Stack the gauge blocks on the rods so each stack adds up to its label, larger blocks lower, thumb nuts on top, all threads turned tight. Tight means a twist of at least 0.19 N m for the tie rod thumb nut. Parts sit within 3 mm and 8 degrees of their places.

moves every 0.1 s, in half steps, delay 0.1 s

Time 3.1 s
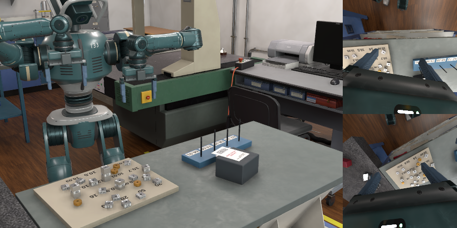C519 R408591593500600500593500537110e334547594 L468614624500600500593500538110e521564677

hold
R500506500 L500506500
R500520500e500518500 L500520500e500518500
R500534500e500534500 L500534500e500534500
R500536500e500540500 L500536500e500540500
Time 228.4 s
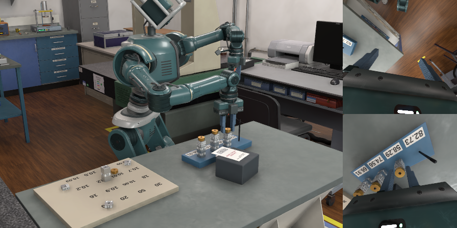C519 R556648627500600500587500550032e490603592 L575622720500600500540500592110e575571795

R500500500500396500500
R500500500500396500500
R500500500500404500496
R500500500500440500500
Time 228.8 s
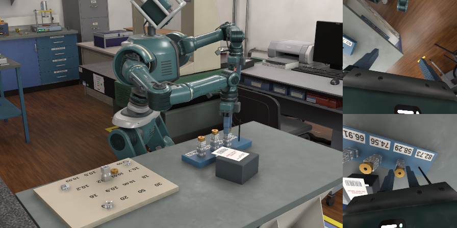C519 R556648627500600500526500596032e490602592 L575622720500600500540500592110e575571795

R500500500500476500489
hold
R500500500500498500500
hold
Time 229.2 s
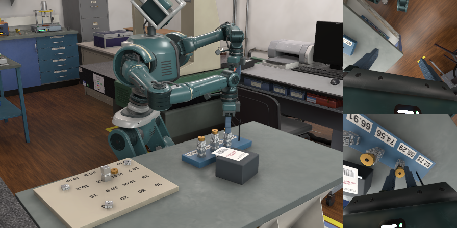C519 R555648627500600500507500600025e490601592 L575622720500600500540500592110e575571795

hold
R500500500500544500504
R500500500500588500500
R500500500500602500500e500498500
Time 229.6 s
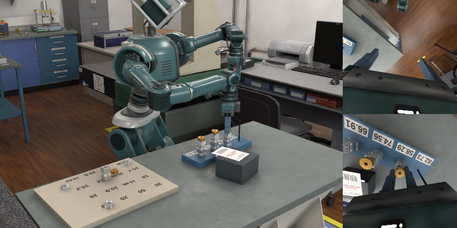C519 R555648627500600500529500596025e490602592 L575622720500600500540500592110e575571795

R500500500500602500500
R500500500500604500500
R500500500500604500500
R500500500500604500500
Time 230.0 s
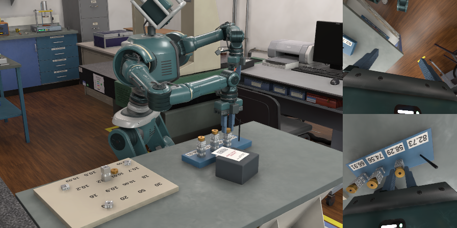C519 R556649627500600500588500547025e490602592 L575622720500600500540500592110e575571795

R500500500500604502500
R500500500500604502500
R500500500500604500500
R500500500500604500500
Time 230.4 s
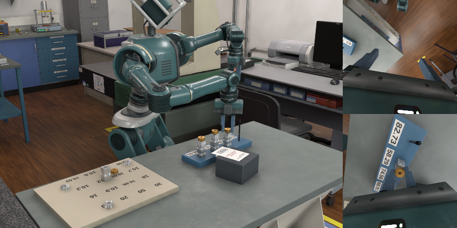C519 R556649627500600500596500471025e490604593 L575622720500600500540500592110e575571795

R500500500500604502500
R500498500500604502500
R500498500500604502500
R500498500500604500500
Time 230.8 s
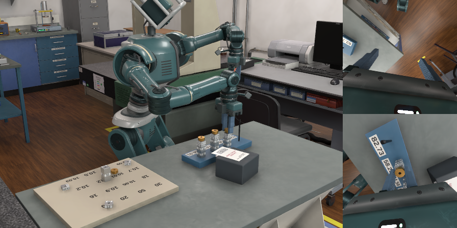C519 R556649627500600500547500412025e490605593 L575622720500600500540500592110e575571795

R500498500500604500500
R500498500500602502500
R500498500500602502500
R500498500500604500500e500500500
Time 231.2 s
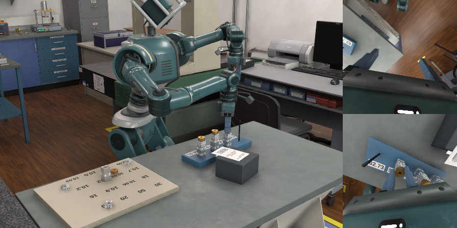C519 R556649627500600500472500404025e490607593 L575622720500600500540500592110e575571795

R500498500498604500500
R500498500500604502500
R500498500500604502500
R500498500500604500500
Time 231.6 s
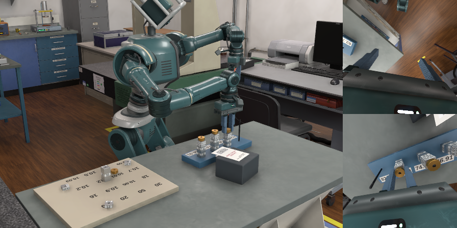C519 R556649627500600500412500452025e490608594 L575622720500600500540500592110e575571795

R500498500498604500500
R500498500498604500500
R500498500500604500500
R500498500500604502500
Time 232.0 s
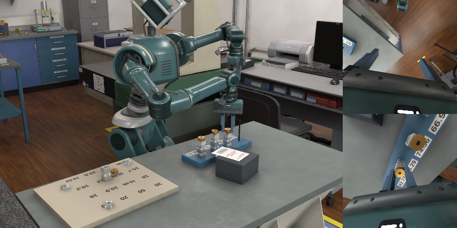C519 R556649627500600500404500529025e490610594 L575622720500600500540500592110e575571795

R500498500500596502507
R500498500500562500500
R500498500500516500510
R500498500500462500507
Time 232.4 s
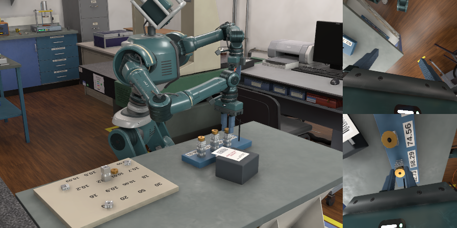C519 R556648627500600500434500575029e490612595 L575622720500600500540500592110e575571795

R500500500500418500500
R500502500500400500500
R500502500500396500500
R500500500500396500500
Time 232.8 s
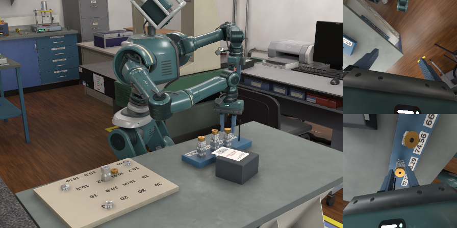C519 R556648627500600500403500525032e490611595 L575622720500600500540500592110e575571795

R500500500500396500500
R500500500502396498500
R500500500502396500500
R500500500500396500500
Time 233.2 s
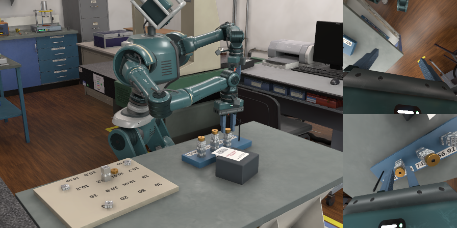C519 R556648627500600500414500449032e490609594 L575622720500600500540500592110e575571795

R500500502500398498500
R500500500500398498500
R500500500500396500500
R500500500500396500500
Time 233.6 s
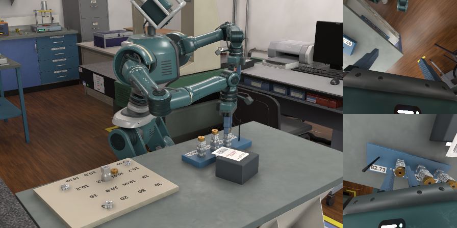C519 R556648627500600500475500403032e490607593 L575622720500600500540500592110e575571795

R500500500500396500500
R500498500500396500500
R500500500502398500500
R500500500502398500500
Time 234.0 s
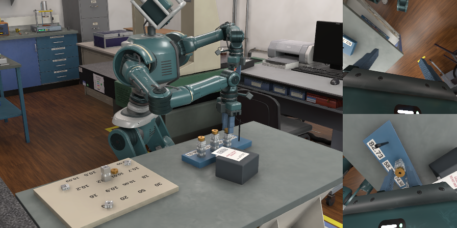C519 R556648627500600500551500414032e490605593 L575622720500600500540500592110e575571795

R500500498500396500500
R500500500500396498500
R500500500500396498500
R500500500500396500500
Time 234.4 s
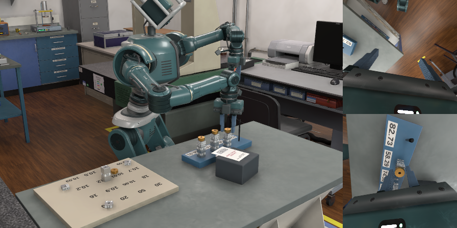C519 R556648627500600500597500475032e490604593 L575622720500600500540500592110e575571795

R500500500500396500500
R500500502502396500500
R500500500500398500500
R500500500500398500500
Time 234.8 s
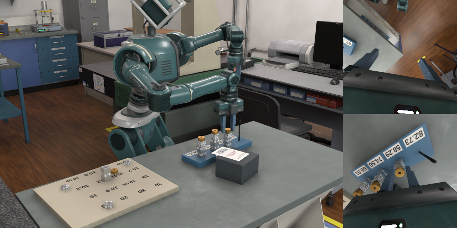C519 R556648627500600500586500551032e490603592 L575622720500600500540500592110e575571795

R500500500500396500500
R500500500500396500500
R500500500500404500496
R500500500500438500500
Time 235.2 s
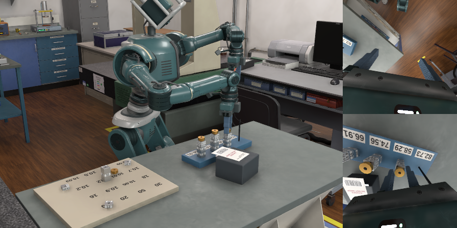C519 R556648627500600500526500597032e490602592 L575622720500600500540500592110e575571795

R500500500500476500486
hold
R500500500500498500500
hold
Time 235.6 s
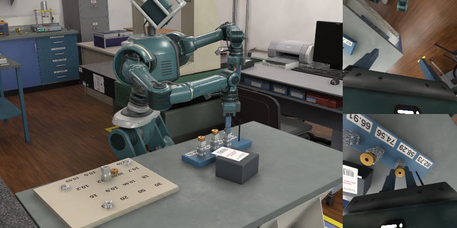C519 R556648627500600500507500600025e490601592 L575622720500600500540500592110e575571795

hold
R500500500500544500504
R500500500500588500500
R500500500500602500500
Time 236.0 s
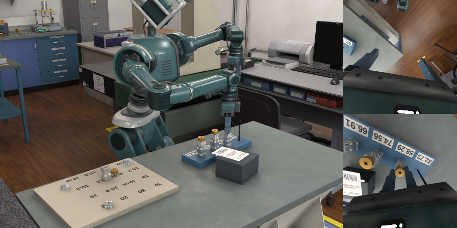C519 R556648627500600500529500596025e490601592 L575622720500600500540500592110e575571795

R500500500500604500500e500500500
R500500500500604500500
R500500500500604500500
R500500500500604500500
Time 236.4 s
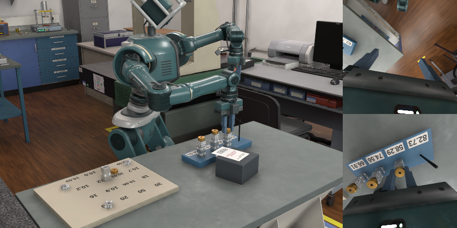C519 R556649627500600500588500548025e490602592 L575622720500600500540500592110e575571795

R500500500500604502500
R500500500500604502500
R500500500500604500500
R500500500498604500500
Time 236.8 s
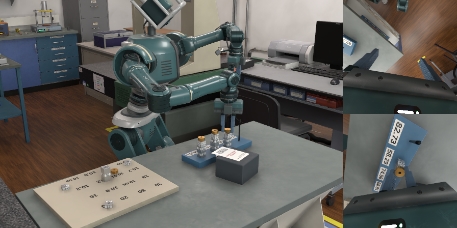C519 R556649627500600500596500471025e490604593 L575622720500600500540500592110e575571795

R500500500498604502500
R500498500500604500500
R500498500500604500500
R500498500500604500500
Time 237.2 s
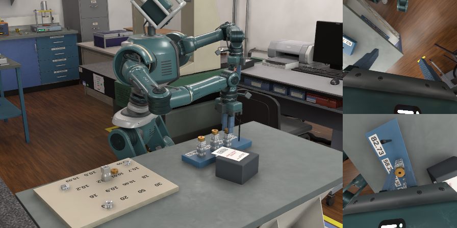C519 R555649627500600500547500412025e490605593 L575622720500600500540500592110e575571795

R500498500500604500500e500500500
R502498500500604500500
R502498500500604500500
R502498500500604500500
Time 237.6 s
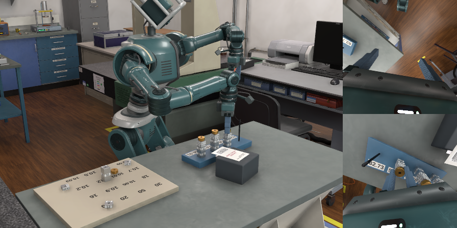C519 R555649627500600500471500404025e490606593 L575622720500600500540500592110e575571795

R500498500500604500500
R500498500500604500500
R500498500500604502500
R500498500500604502500
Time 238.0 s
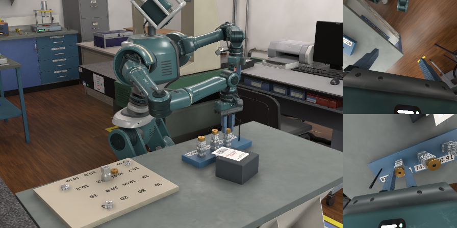C519 R556649627500600500412500453025e490608594 L575622720500600500540500592110e575571795

R500498500500604500500
R500498500498604500500
R500498498500604502500
R500498498500604502500
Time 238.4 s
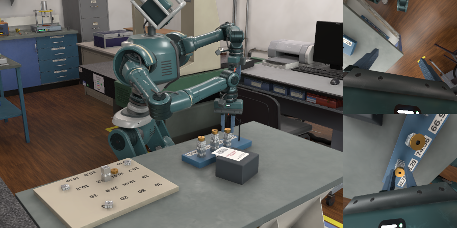C519 R556649627500600500404500529025e490610594 L575622720500600500540500592110e575571795

R500498498500596502508
R500498498500560500500
R500498500498516500510
R500498500498462500507
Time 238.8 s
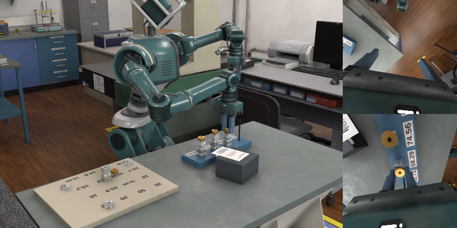C519 R556649627500600500434500575030e490613595 L575622720500600500540500592110e575571795

R500500500500418500500
R500502500502400500500
R500502500500398500500
R500500500500396500500
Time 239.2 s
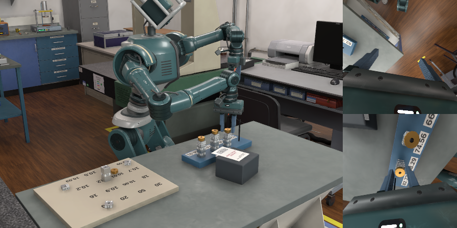C519 R556649627500600500403500525032e490611595 L575622720500600500540500592110e575571795

R500500500500396500500
R500500500500396500500
R500500500500396498500
R500500500502396500500
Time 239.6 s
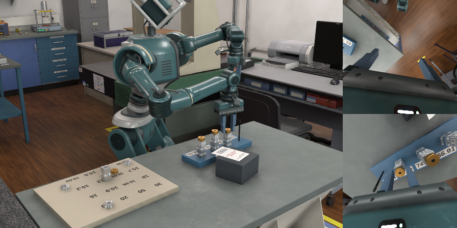C519 R556648627500600500414500449032e490609594 L575622720500600500540500592110e575571795

R500500500502396500500
R500500502500398498500
R500500500500398498500
R500498500500396500500
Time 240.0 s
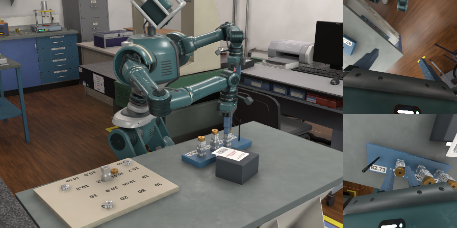C519 R556649627500600500474500403032e490607593 L575622720500600500540500592110e575571795

R500500500500396500500
R500500500500396500500
R500500500500396500500
R500500500502396500500
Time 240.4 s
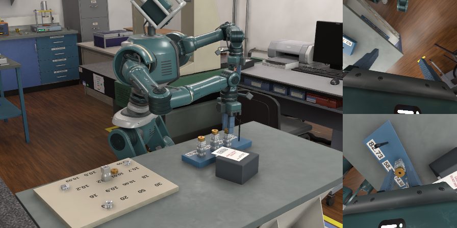C519 R556648627500600500551500414032e490605593 L575622720500600500540500592110e575571795

R500500500502398500500
R500500500500398498500
R500500500500396498500
R500500500500396500500
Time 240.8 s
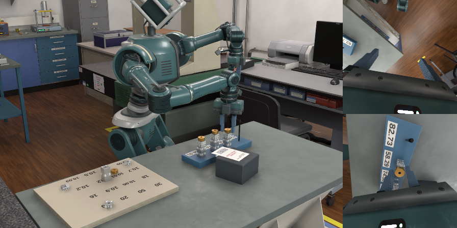C519 R556648627500600500597500474032e490604593 L575622720500600500540500592110e575571795

R500500500500396500500
R500500500500396500500
R500500500500396500500
R500500500500398500500
